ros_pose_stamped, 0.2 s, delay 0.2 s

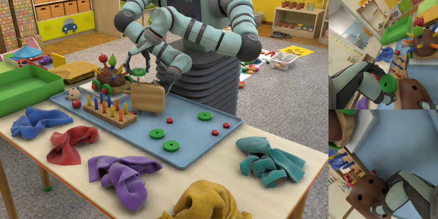R 471 135 81, 97 15 21, 20 4 -98, 34, tips 13 7 104, 13 68 105, 5 38 53. L 528 123 181, 1 0 -100, -82 58 0, 46, tips 13 -9 105, 20 -68 105, 5 -68 105. Base. Camera 1280 909 609, -66 -58 -47, -66 75 -1
right_pose: {position: {x: 0.4705, y: 0.1346, z: 0.0811}, orientation: {x: -0.475, y: 0.413, z: -0.502, w: 0.592}}
right_gripper: {position: 0.0337}
right_thumb: {thumb_x: 0.0130, thumb_y: 0.0066, thumb_z: 0.1045}
right_index: {index_x: 0.0129, index_y: 0.0680, index_z: 0.1046}
right_middle: {middle_x: 0.0052, middle_y: 0.0377, middle_z: 0.0530}
left_pose: {position: {x: 0.5279, y: 0.1227, z: 0.1812}, orientation: {x: -0.461, y: 0.888, z: 0.001, w: 0.003}}
left_gripper: {position: 0.0465}
left_thumb: {thumb_x: 0.0131, thumb_y: -0.0088, thumb_z: 0.1046}
left_index: {index_x: 0.0196, index_y: -0.0677, index_z: 0.1051}
left_middle: {middle_x: 0.0053, middle_y: -0.0680, middle_z: 0.1052}
base: {forward: 0.0000, left: 0.0000, turn_left: 0.000}

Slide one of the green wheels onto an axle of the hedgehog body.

right_pose: {position: {x: 0.4708, y: 0.1346, z: 0.0814}, orientation: {x: -0.475, y: 0.413, z: -0.503, w: 0.593}}
right_gripper: {position: 0.0190}
right_thumb: {thumb_x: 0.0144, thumb_y: 0.0366, thumb_z: 0.0984}
right_index: {index_x: 0.0151, index_y: 0.0430, index_z: 0.1003}
right_middle: {middle_x: 0.0052, middle_y: 0.0377, middle_z: 0.0529}
left_pose: {position: {x: 0.5289, y: 0.1220, z: 0.1777}, orientation: {x: -0.461, y: 0.888, z: 0.007, w: 0.002}}
left_gripper: {position: 0.0316}
left_thumb: {thumb_x: 0.0138, thumb_y: -0.0198, thumb_z: 0.1036}
left_index: {index_x: 0.0190, index_y: -0.0622, index_z: 0.1045}
left_middle: {middle_x: 0.0054, middle_y: -0.0623, middle_z: 0.1042}
base: {forward: 0.0000, left: 0.0002, turn_left: 0.000}
